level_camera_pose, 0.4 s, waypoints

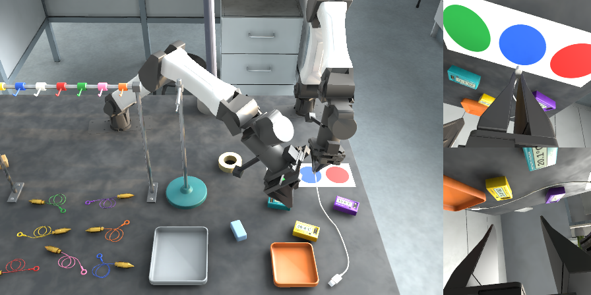R 177 804 698, 69 67 -27, 34 3 94, 62. L 265 852 837, -12 94 -33, 99 13 1, 7. Camera 897, 1 68 73, 100 -1 0
R544701425569567473534503594062 L566713459488594467599513501007

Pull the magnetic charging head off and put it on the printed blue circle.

R543701427568568474534503594062 L565714463490592463599514509000
